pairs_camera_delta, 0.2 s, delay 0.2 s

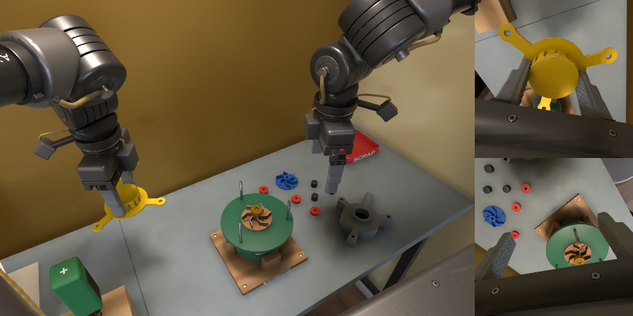R 169 16 595, 5 76 64, 2 64 -77, 104. L -212 72 568, 4 76 65, 3 -65 76, 55. Camera 1432, -4 -76 -65

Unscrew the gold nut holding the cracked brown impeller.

R: position x=-103 y=+20 z=-15 rotation rx=+1.3 ry=+18.9 rz=+16.7 | L: position x=+0 y=+0 z=+0 grip=-10
